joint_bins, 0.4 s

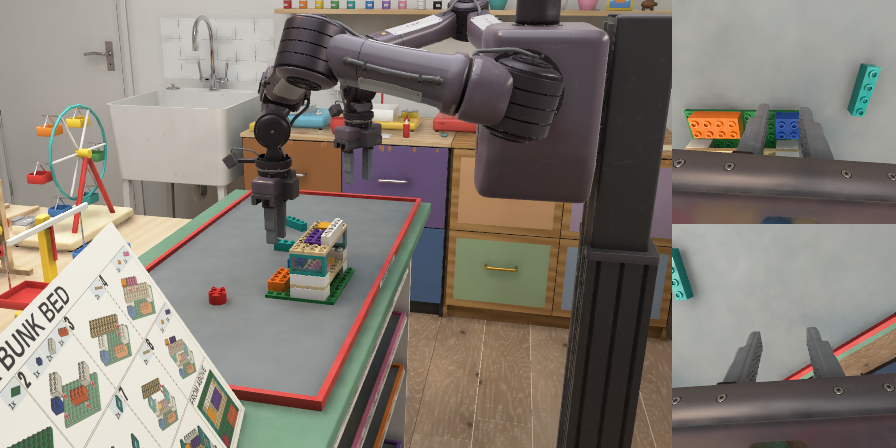R joints 130 63 -135 116 -75 11 -9, 421 -317 117, 0 0 -100, -55 -84 0, 44. L joints 103 8 -114 80 -71 17 -23, 512 11 78, -1 1 -100, -9 -100 -1, 30. Torso joints 685. Base. Camera 84 1235 530, 23 -92 -32, -97 -24 0

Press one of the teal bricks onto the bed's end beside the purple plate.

128 128 128 128 128 128 129 103 116 78 127 74 126 137 128 68 128 128 128 128
